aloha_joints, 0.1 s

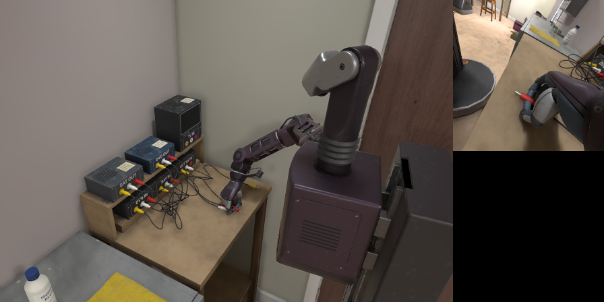R joints 46 72 -86 74 135 -55 -92, 349 -355 796, -21 8 -98, 36 93 0, 1, tips 15 29 89, 17 47 90, 5 37 60, -8 34 53, -18 33 48. Torso joints 710. Base. Camera 56 538 1619, 30 -80 -51, -93 -37 3
[0.810, 1.251, -1.506, 1.300, 2.365, -0.964, -1.607, 0.01, 0.015, 0.029, 0.089, 0.017, 0.047, 0.090, 0.005, 0.037, 0.060, -0.008, 0.034, 0.053, -0.018, 0.033, 0.048, 0.710, 0.000, 0.000, 0.000]

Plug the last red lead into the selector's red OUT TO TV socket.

[0.810, 1.250, -1.506, 1.300, 2.364, -0.964, -1.606, 0.00, 0.016, 0.037, 0.086, 0.017, 0.041, 0.087, 0.005, 0.037, 0.057, -0.008, 0.034, 0.051, -0.017, 0.033, 0.047, 0.710, 0.000, 0.000, 0.000]
